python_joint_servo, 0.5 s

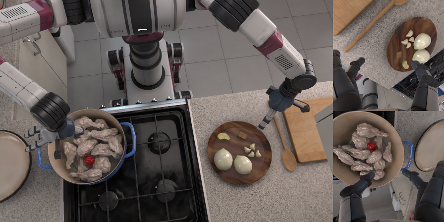R joints 135 45 59 101 -72 -93 132, 517 -302 210, 2 -21 -98, 9 -97 21, 64, tips 0 -42 145, 23 103 129, 0 40 147, -23 103 129. L joints 139 -5 -45 106 63 -58 63, 503 416 114, 20 -20 -96, 72 -64 28, 111, tips 0 65 145, 23 -102 129, 0 -63 147, -23 -103 129. Torso joints 220. Camera 792 0 1100, -34 5 -94, 14 99 0
right.servo_j([2.360, 0.790, 1.024, 1.764, -1.254, -1.624, 2.300])
right.gripper.move(0.064)
right.move_thumb(0.000, -0.042, 0.145)
right.move_index(0.023, 0.103, 0.129)
right.move_middle(0.000, 0.040, 0.147)
right.move_ring(-0.023, 0.103, 0.129)
left.servo_j([2.434, -0.080, -0.789, 1.848, 1.092, -1.007, 1.093])
left.gripper.move(0.111)
left.move_thumb(0.000, 0.065, 0.145)
left.move_index(0.023, -0.102, 0.129)
left.move_middle(0.000, -0.063, 0.147)
left.move_ring(-0.023, -0.103, 0.129)
torso.move(0.220)

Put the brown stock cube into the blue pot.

right.servo_j([2.449, 0.993, 1.004, 1.907, -1.301, -1.703, 2.261])
right.gripper.move(0.065)
right.move_index(0.023, 0.102, 0.130)
right.move_ring(-0.023, 0.102, 0.129)
left.servo_j([2.396, -0.170, -0.780, 1.827, 1.073, -1.001, 1.205])
left.gripper.move(0.079)
left.move_thumb(0.000, 0.053, 0.145)
left.move_middle(0.000, -0.042, 0.147)
left.move_ring(-0.023, -0.102, 0.129)
